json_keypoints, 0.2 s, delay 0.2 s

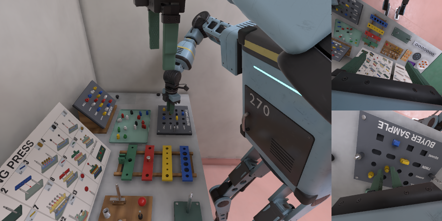R 269 -463 43, 1 0 -100, -28 96 0, 21. L 432 -13 523, 0 0 -100, 0 100 0, 110. Base. Camera 511 327 632, -21 -78 -58, -97 25 2
{"right": {"points": [267.5, -463.9, 162.8, 274.9, -483.4, 42.8, 263.1, -443.6, 42.8]}, "left": {"points": [431.8, -13.3, 643.3, 432.1, 51.7, 523.4, 432.4, -78.3, 523.3]}, "base": [0.0, 0.0, 0.000]}

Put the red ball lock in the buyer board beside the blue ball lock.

{"right": {"points": [314.3, -452.9, 174.4, 324.8, -475.4, 54.5, 305.6, -431.0, 54.3]}, "left": {"points": [431.9, -12.6, 643.4, 432.1, 52.3, 523.4, 432.4, -77.7, 523.4]}}
